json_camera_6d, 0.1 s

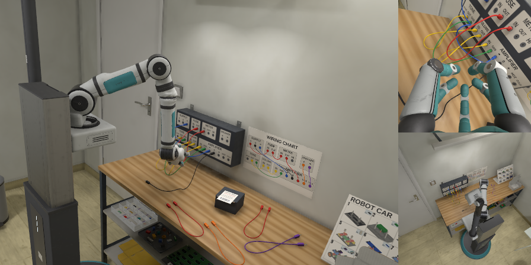R -110 131 1776, 15 14 98, 87 45 -19, 33, tips 0 -27 144, 23 -8 143, 14 19 143, -13 18 143, -22 -7 143. Base. Camera 1688, 9 -94 -34
{"arm": {"position": [-0.110, 0.131, 1.776], "rotation": [0.465, -0.884, 0.059, 0.873, 0.446, -0.195], "gripper": 0.033, "thumb": [0.000, -0.027, 0.144], "index": [0.023, -0.008, 0.143], "middle": [0.014, 0.019, 0.143], "ring": [-0.013, 0.018, 0.143], "little": [-0.022, -0.007, 0.143]}, "base": [0.000, 0.000, 0.000]}

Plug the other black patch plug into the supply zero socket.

{"arm": {"position": [-0.143, 0.145, 1.769], "rotation": [0.347, -0.917, 0.195, 0.933, 0.359, 0.033], "gripper": 0.022, "thumb": [0.000, -0.018, 0.140], "index": [0.011, -0.004, 0.136], "middle": [0.006, 0.008, 0.137], "ring": [-0.006, 0.008, 0.136], "little": [-0.010, -0.003, 0.136]}, "base": [0.000, 0.000, 0.000]}
